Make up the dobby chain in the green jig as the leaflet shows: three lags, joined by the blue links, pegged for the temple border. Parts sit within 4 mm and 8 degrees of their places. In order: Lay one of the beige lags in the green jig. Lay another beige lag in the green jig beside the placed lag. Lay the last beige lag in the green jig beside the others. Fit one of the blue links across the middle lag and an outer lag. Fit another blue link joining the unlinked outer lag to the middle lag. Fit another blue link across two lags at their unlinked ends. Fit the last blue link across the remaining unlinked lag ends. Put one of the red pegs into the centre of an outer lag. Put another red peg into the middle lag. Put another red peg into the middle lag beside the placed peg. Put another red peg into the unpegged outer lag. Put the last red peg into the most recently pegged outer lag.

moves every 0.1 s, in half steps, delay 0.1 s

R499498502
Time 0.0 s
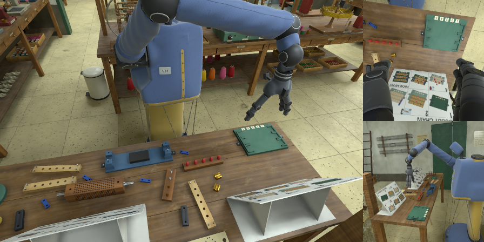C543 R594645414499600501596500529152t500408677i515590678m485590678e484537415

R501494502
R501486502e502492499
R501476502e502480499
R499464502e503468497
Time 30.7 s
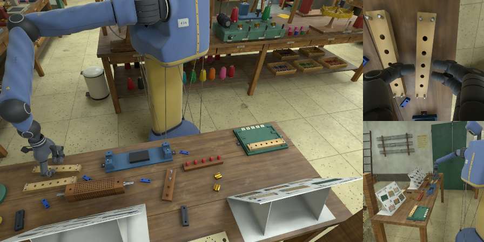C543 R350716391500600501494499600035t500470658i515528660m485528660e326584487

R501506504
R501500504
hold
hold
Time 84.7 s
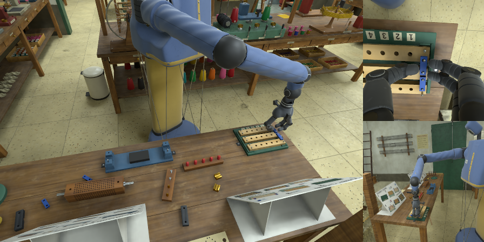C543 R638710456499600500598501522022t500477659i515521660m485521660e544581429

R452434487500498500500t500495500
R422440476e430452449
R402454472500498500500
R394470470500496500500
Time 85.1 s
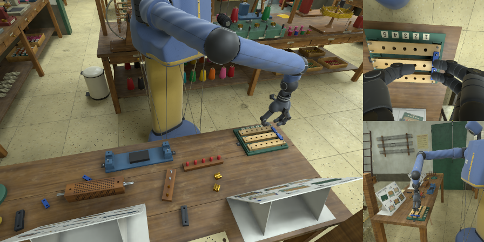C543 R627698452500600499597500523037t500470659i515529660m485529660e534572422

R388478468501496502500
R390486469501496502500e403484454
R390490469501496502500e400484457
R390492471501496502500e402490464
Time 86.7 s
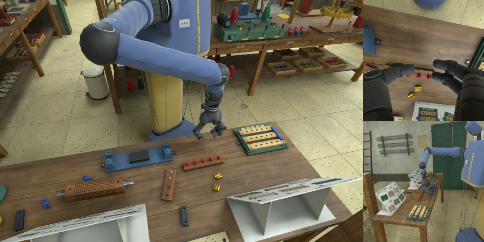C543 R533694424501600500594500534037t500469659i515529660m485529660e441563400

R390498469499496502500e377504525
R390500469e373512532
R388496468499496502500e373508539
R388498470499496502500e378508544
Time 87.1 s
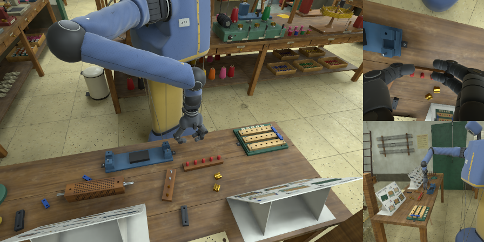C543 R509694417500600500593500536037t500469659i515529660m485529660e415564405

R392498469499496502500
R390498469
R390496469499496502500
R388498468
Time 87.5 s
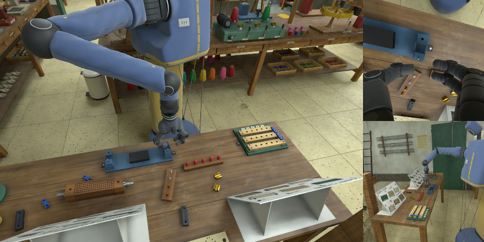C543 R486694410500600500592500539037t500469659i515529660m485529660e389567415

R388498468499496502500e400520568
R390498469e408518568
R392496469499496502500e412524569
R392496469e420524572
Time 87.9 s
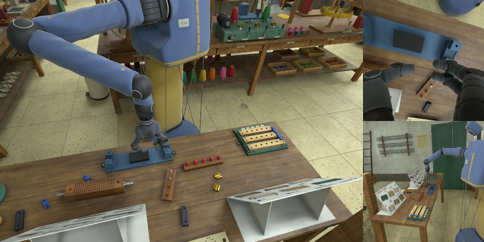C543 R462694403500600500591499541037t500469659i515529660m485529660e367571430

R390500471499496502500e425526573
R390500469
R388500468498496501500
R390502469
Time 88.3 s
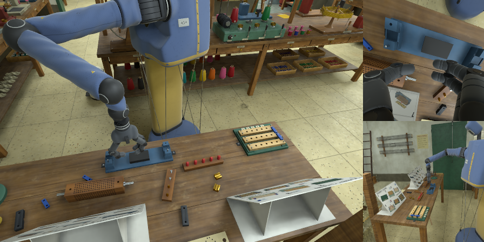C543 R439694396501600501590499544037t500469659i515529660m485529660e351577445

R390504469499498502500
R390508469499496502500
R391512467e468522549
R394518470498496501500e472520544
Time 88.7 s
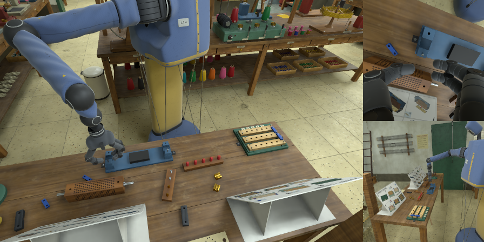C543 R415696389501600501588499547037t500469659i515529660m485529660e341581459

R396526470e479514535
R407536476499498504500e487508523
R431542479
R454544486498498501500
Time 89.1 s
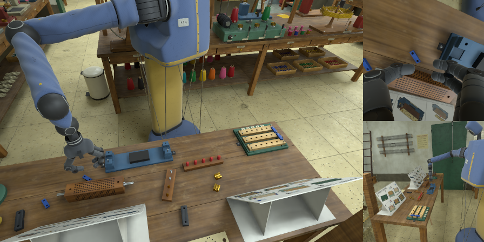C543 R394703382501600501588499548037t500469659i515529660m485529660e336585467

R479536494e505490489
R493522502e506486487
R499506502
hold
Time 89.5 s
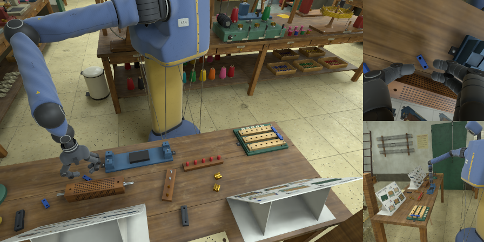C543 R390710381500600500587499549037t500469659i515529660m485529660e336583466

R501496502
hold
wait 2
R501496502
hold
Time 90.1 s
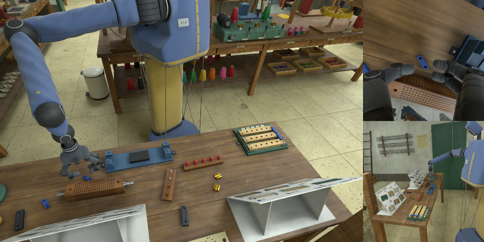C543 R390710381500600500587500549037t500469659i515529660m485529660e336583466

hold
R503510503500502500500
R505524504502504501500
R503534503501504502500
R504534501
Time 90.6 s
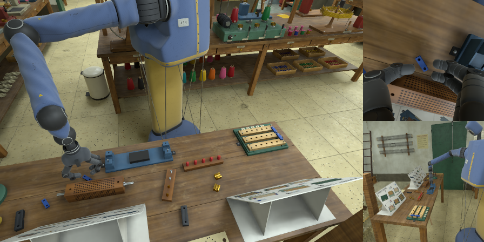C543 R390714381500600501588500547037t500469659i515529660m485529660e337583464

R501528502
R501518504
R501506502
hold
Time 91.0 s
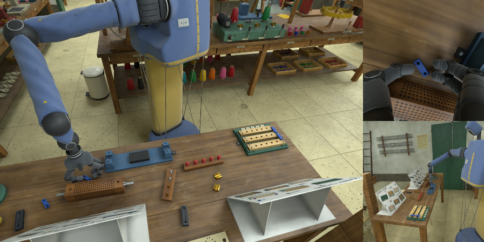C543 R390720381499600501588500547037t500469659i515529660m485529660e339582461

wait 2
Rt500506500i500495500m500495500
hold
Rt500505500i500495500m500495500
Rt500503500i500495500m500495500
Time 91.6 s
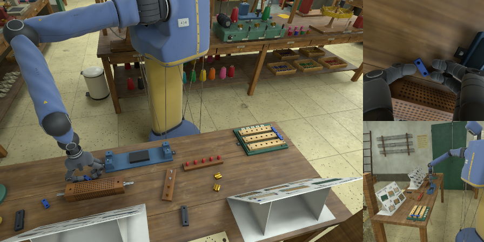C543 R391720381499600500588500547029t500474659i515526660m485526660e339582461

Ri500495500m500495500
Rt500502500i500495500m500495500
Rt500503499i500495500m500495500
Rt500504499i500495500m500495500
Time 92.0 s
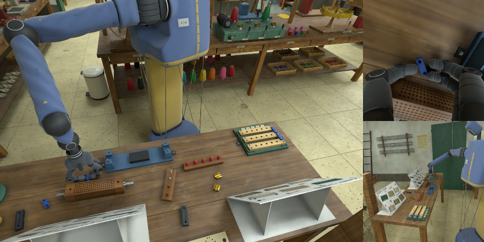C543 R391720381499600500588500547021t500477659i515520660m485520660e339582461

Rt500504500i500495500m500495500
Rt500504500i500495500m500495500
Rt500504500i500495500m500495500
Rt500504500i500495500m500495500
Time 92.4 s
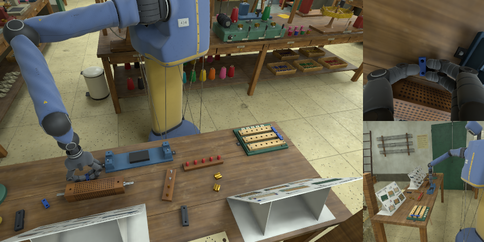C543 R391720381499600500588500547010t500481659i515514660m485514660e339582461

Rt500500499i500499499m500500499
Rt500502498i500498498m500499498
Rt500504497i500497498m500497498
Rt500505497i500497498
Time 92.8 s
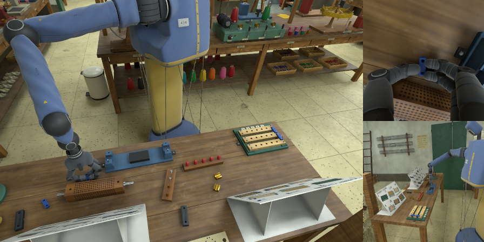C543 R391720381499600500588500547008t500481659i515513660m485513660e339582461

Rt500506497i500496498m500496499
hold
hold
R499486504i500495498
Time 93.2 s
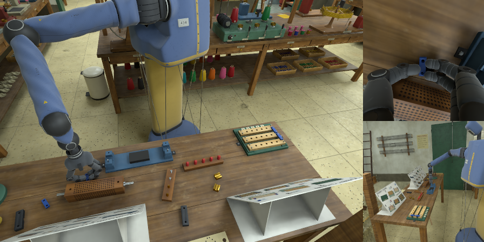C543 R391720381499600500588500547008t500482659i515513660m485513660e339582461

R499472504
R501460502
R501456502
R501462502500502500500
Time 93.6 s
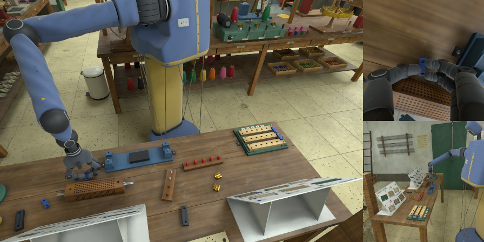C543 R390716381499600500588500547008t500482659i515513661m485513660e338582463

R501474504
R501484502
hold
hold
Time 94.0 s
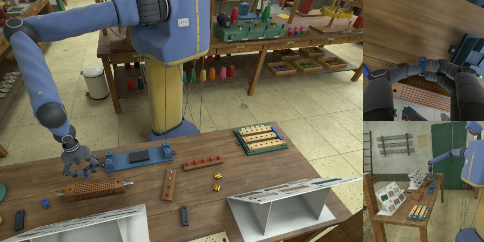C543 R390710381500600500589500546008t500482659i515513661m485513660e337582465

hold
R507476504
R516454509
R543438515
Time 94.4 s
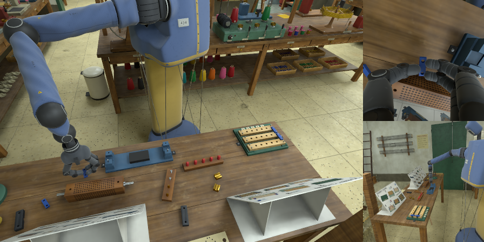C543 R391709381500600500589500546008t500482659i515513661m485513660e337582465

R570438524500502500500
R594446527
R606460530502504501500
R610472531502504499500
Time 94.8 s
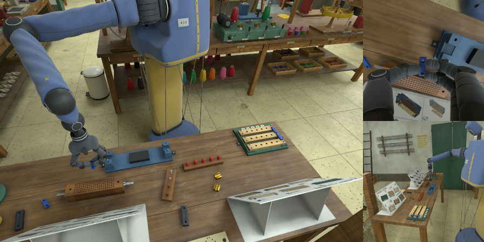C543 R404697385500600499589501545008t500482659i515513661m485513660e337581464

R610480531502504499500
R610484531
R614486531501504498500
R612490532
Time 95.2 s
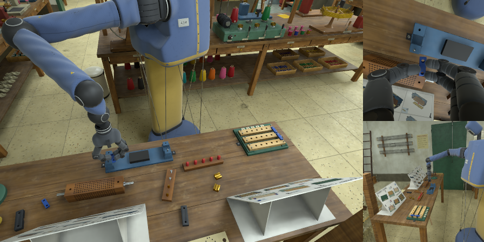C543 R427693391499600500590501543008t500482659i515513661m485513660e345578453

R612494532501504498500e555486435
R613494533
R614494531501502498500
R612496532500504500500
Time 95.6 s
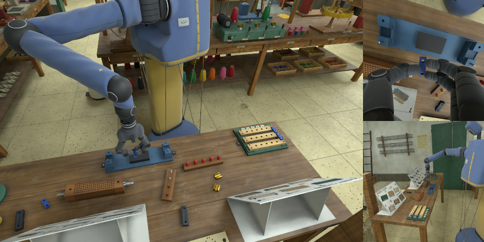C543 R451692397500600500591500540008t500482659i515513661m485513660e357576439

R612496532
R612496532501504498500
R612496532
R612496532501504498500
